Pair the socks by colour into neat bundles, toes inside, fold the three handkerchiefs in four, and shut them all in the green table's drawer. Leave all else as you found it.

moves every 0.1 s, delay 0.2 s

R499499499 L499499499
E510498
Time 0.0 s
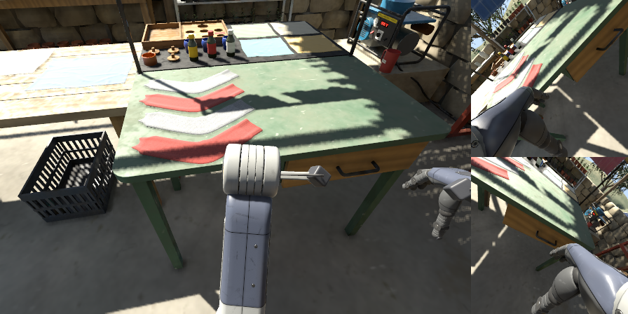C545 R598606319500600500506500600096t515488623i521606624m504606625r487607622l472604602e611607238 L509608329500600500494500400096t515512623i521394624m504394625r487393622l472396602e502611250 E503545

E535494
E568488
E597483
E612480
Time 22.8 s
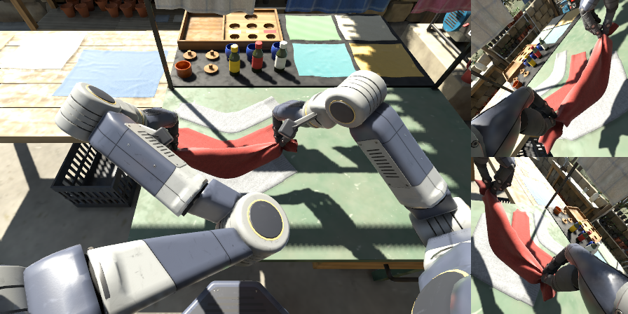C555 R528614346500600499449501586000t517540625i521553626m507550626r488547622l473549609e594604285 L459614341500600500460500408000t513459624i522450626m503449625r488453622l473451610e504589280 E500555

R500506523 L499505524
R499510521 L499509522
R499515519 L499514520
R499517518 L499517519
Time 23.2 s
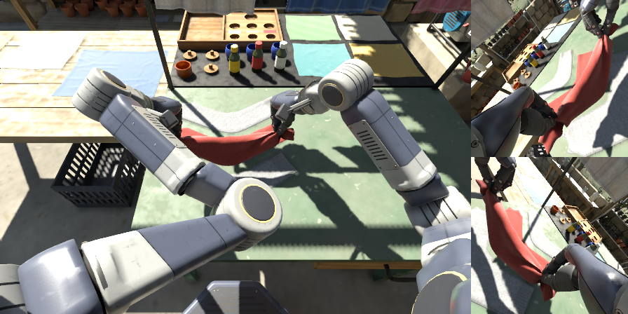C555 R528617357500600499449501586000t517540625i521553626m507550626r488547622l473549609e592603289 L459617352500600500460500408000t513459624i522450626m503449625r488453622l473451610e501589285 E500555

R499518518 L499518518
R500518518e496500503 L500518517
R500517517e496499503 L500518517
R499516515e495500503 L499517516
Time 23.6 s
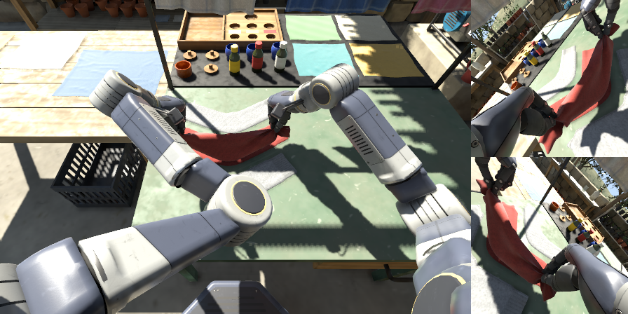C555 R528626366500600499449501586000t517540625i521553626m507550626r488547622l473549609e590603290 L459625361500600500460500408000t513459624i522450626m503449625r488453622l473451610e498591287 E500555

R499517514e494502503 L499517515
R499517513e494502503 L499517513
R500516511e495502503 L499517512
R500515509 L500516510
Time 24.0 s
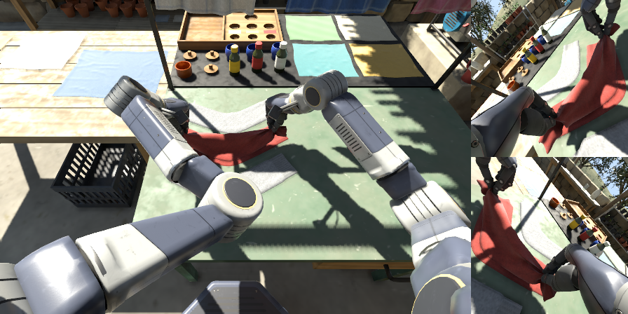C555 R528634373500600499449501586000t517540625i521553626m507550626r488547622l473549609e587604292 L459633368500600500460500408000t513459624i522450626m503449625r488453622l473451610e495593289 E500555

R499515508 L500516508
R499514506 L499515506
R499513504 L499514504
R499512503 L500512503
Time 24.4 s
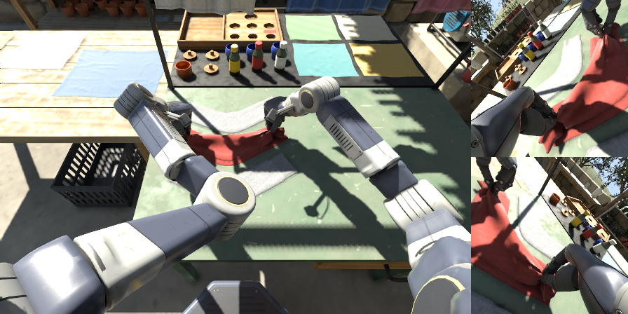C555 R528641377500600499449501586000t517540625i521553626m507550626r488547622l473549609e585605292 L459641372500600500460500408000t513458624i522450626m503449625r488453622l473451610e492595290 E500555

R500511501 L500510502
R500506500 L499506500
L499502499
hold
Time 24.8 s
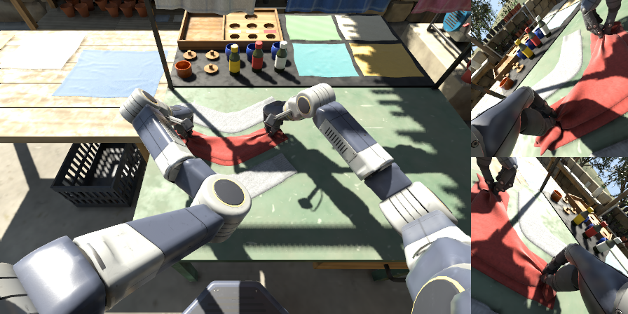C555 R528645378500600500449500586000t517540625i521553626m507550626r488547622l473549609e584606292 L459645374500600500460500408000t513458624i522450626m503449625r488453622l473451610e491597290 E500555

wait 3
R500502499t502533483i498481492m497490494r500502500l499502501 L499502499t506470485i497518492m501507496r500498500l499498500
R500503499t500512493i500497497m497503498r499511501l497513502 L499503499t503490495i499499500m501494499r499489501l497487501
Rt498487499i499514500m498517500r499521501l498525501 Lt502516500i500481500m500483500r499478502l497476501
Rt498476500i498521499m501526500r500523500l500522500 L500501499t502525501i500476501m501479500r499471501l501474499
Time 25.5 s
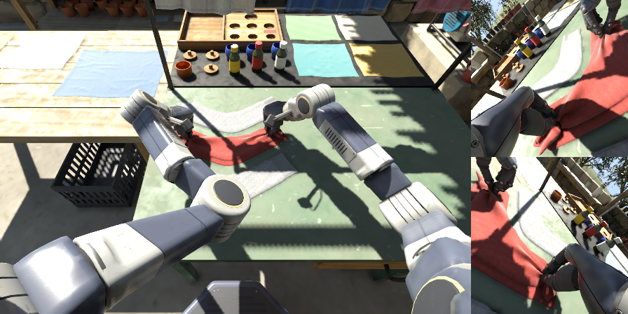C555 R528645378500600500449500586000t517541625i523553627m504550626r488548622l472550609e584606292 L459646374500600500460500408000t513459624i522450626m503449625r488452622l472450610e491597290 E500555

Rt498473500i498518499m501525499r501515499l502515499 Lt503528501i499476499m500483500r501481499
Ri498519498m500514499r501509499l502508499 Lt501522499i499478497m500488500
Rt499489499i498514498m500504500r500506499l501505499 Lt501515498i498484496m500494500l501497500
Rt500496500 Li499493498r500499499
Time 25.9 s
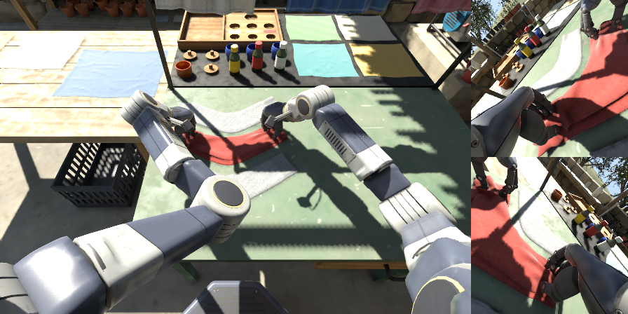C555 R528646378500600500449500586035t515522625i521570626m504573625r487571622l471574610e584606292 L459646374500600500460500408033t515478625i521431626m504429625r487425623l472424610e491597290 E500555

Rt500502500 Li500503501
Rt501509500i501498501r500499500l500498500 Lt499500500i501506502
Rt501516499i501492501m500499499 Lt499497501i501506502
Rt501521497i501488501m500496499 Lt499493501
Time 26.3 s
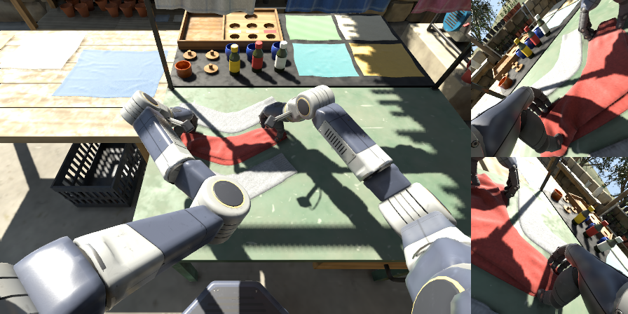C555 R528646378500600500449500586052t515514624i519584624m504577625r487576621l472579609e584606291 L459646374500600500460500408056t516492623i520419624m504423625r487423621l473421609e491597290 E500555

Rt501518497i500489500m500496499r500498500l500499500 Lt500492501
Rt501509499i500493500m500496500r500496500l500497500 Lt500493501
Rt500500501m500496500r500494500l500495500 Lt500494501
Rt499496501r500494500l500494500 Lt500498500i500501500r500503500l500502500
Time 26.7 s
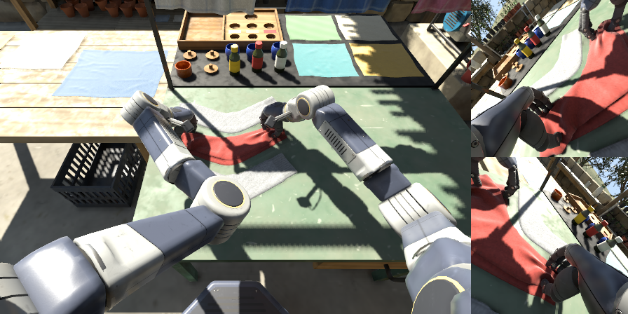C555 R528646378500600500449500586025t516534622i520573625m504574624r487575621l472577609e584606291 L459646374500600500460500408048t515487624i521424625m504423625r487423621l473421610e491597290 E500555

Rt499495501m500497500r500495500l500495500 Lt500495500i500504500m500502500r500506500l500506500
Rt499496501l500496500 Lt500492499i500506500m500504500r500507500l500507500
Rt500496501i501501500 Lt500494499i500504500m500503500
Rt500497501 Lm500503500r500504500l500504500
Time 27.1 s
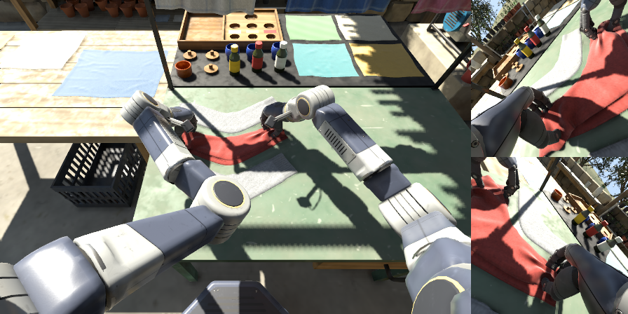C555 R528646378500600500449500586023t515532623i520570625m504570624r487567621l472570609e584606292 L459646374500600500460500408041t515481624i521426625m504424625r487427621l473425610e491597290 E500555

Rt500497501m500501501 Li500502500m500502500r500504500l500504500
Lt500501500i500501500
Ri500501501
Rr500499500 Lm500501500r500501500
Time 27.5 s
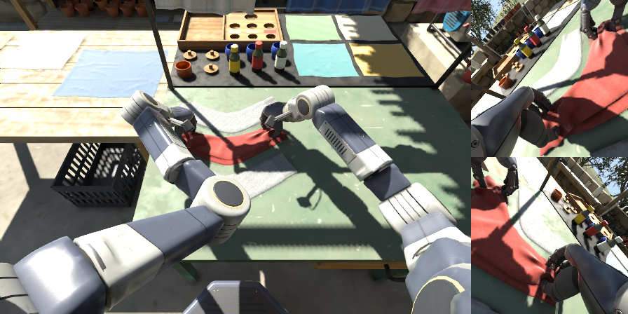C555 R528646378500600500449500586026t515529624i521571625m504569625r487566621l472568609e584606292 L459646374500600500460500408033t515476624i521429625m504427625r487432621l473430610e491597290 E500555

R499497499 L499497499t500501501l500501500
R499493499m500499500 L499493499
R499489499t500494501m500502500r500507500l500507500 L499489499r500501500
R500486499t500490501i500504500m500506500r500511500l500511500 L500486499i500501500m500501500l500501500
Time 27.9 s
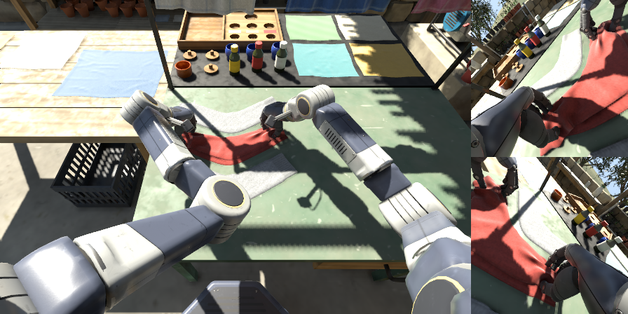C555 R528645378500600500450500586029t515528624i521572626m504570625r487566621l472568609e584606292 L459645374500600500460500408034t515478624i521430625m504429625r487434621l473432610e491597290 E500555

R500484499t500490500 L500485499t500505500i500494500m500495500r500489500l500489500
R499484499 L500484499
R499485499e503492505 L499485499t500504500
R499487499 L499488499
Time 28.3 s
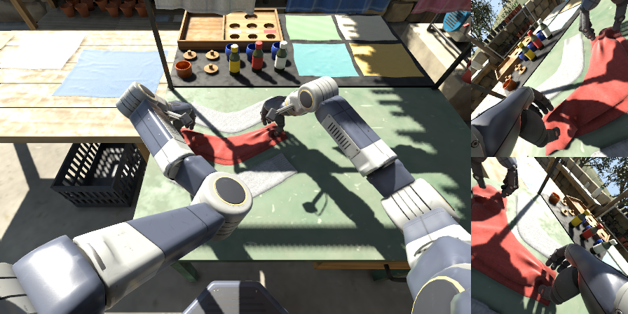C555 R528638378500600500449500586043t515518624i521576626m504576625r487576621l472579609e585604293 L459638374500600500460500408041t515481625i521426625m504426625r487426621l472424610e492595291 E500555

R500491499 L499492499
hold
L500498499
L500499499
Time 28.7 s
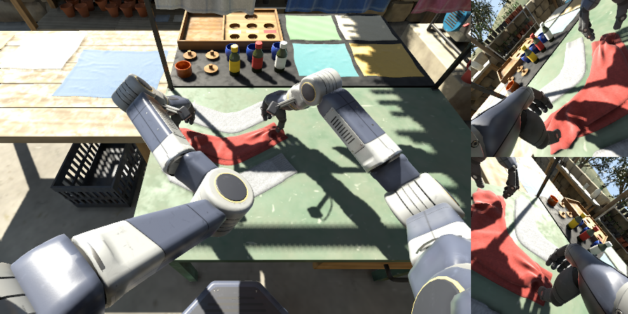C555 R528635378500600500449500586044t515517624i521576626m504576625r487577621l472579609e585602294 L459635374500600500460500408044t515483624i521424625m504424625r487423621l472422610e492594292 E500555

hold
B503500500
B512500500
B522500500
B526500500
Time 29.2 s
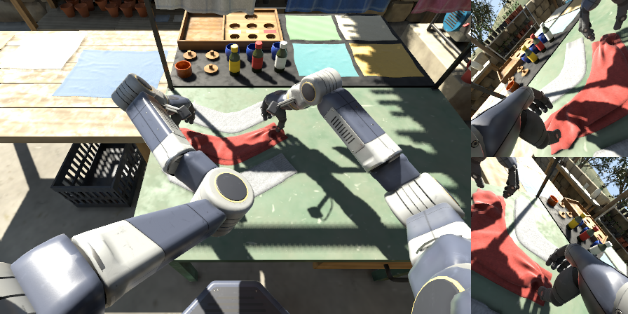C555 R528635378500600500450500586044t515517624i521576626m504576625r487577621l472579609e585602296 L459635374500600500460500408044t515483624i521424625m504424625r487423621l472422610e492594294 E500555

B520500500
hold
hold
hold
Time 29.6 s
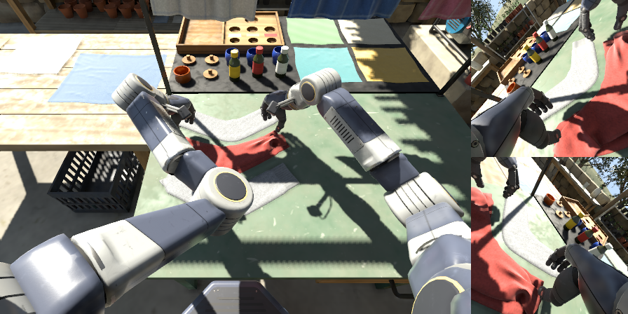C555 R528636378500600499449501586044t515517624i521576626m504576625r487577621l472579609e585602293 L459636373500600499460499408044t515483624i521424625m504424625r487423621l472421610e492593290 E500555

hold
hold
hold
hold
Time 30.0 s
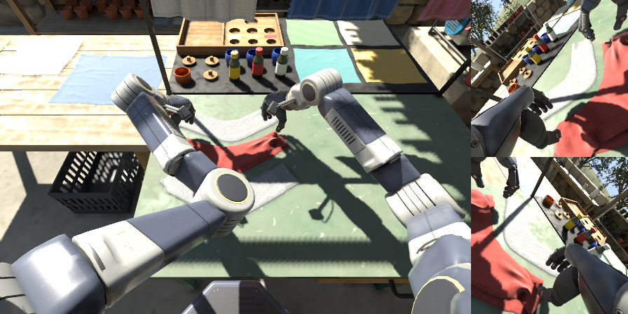C555 R528634378500600500449500586044t515517624i521576626m504576625r487577621l472579609e586602296 L459634374500600501460500408044t515483624i521424625m504424625r487423621l472421610e492594293 E500555

hold
hold
hold
R500500499500497500500 L499500499500504500500
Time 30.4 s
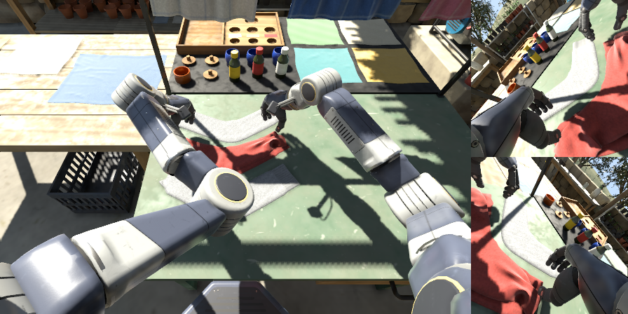C555 R528635378500600500449500586044t515517624i521576626m504576625r487577621l472579609e585602294 L459635374500600500460500408044t515483625i521424625m504424625r487423621l472421610e492593291 E500555

R500500498500493500500 L498501498500507500500
R501500498500490500500 L497501497500509500500
R501500497500489500500 L497501497500511500500
R501500496500488500500 L497501496500513500500
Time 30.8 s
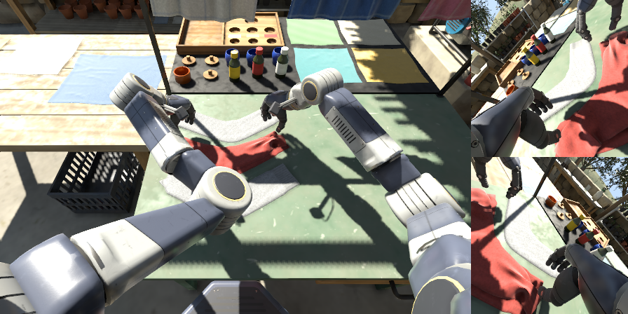C555 R528635377500600500443500582044t515517624i521576626m504576625r487577621l472579609e586602294 L459635373500600500453500412044t515483625i521424625m504424625r487423621l472421610e490594293 E500555

R501500496500487500500 L497501496500514500500
R502500497500486500500 L497501496500515499500
R502501496500485500500 L496501496500516499500
R502501496500484500500 L496501496500516500500e487497511
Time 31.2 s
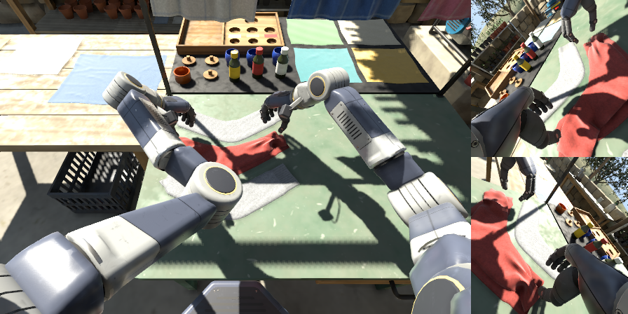C555 R529635376500600500429500570044t515517624i521576626m504576625r487577621l472579609e587601295 L458636372499600500436500423044t515483625i521424625m504424625r487423621l472421610e485595297 E500555

R502501496500483500500 L496502495500517500500e487496511
R502501495500482500500 L496501495500518500500
R502501495500482500500 L496501495500518500500
R502500496500483500500 L496501495500518499500
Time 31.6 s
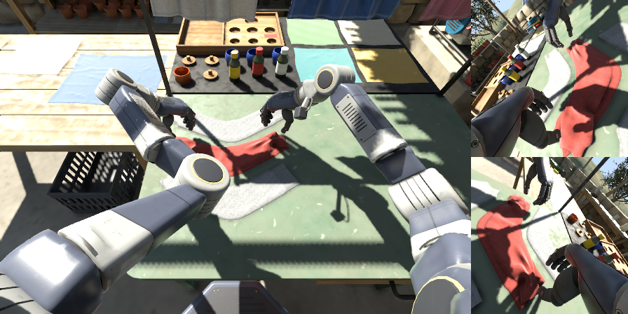C555 R530636375500600500415500553044t515517624i521576626m504576625r487577621l472579609e586599296 L456637371500600500421500439044t515483625i521424625m504424625r487423621l472421610e481594300 E500555

R502501495500483500500 L496502495500518499500
R502501495500482500500 L496502496500518500500
R502501496500482500500e494488511 L496502495500518500500
R502501496500483500500 L496501495500518500500
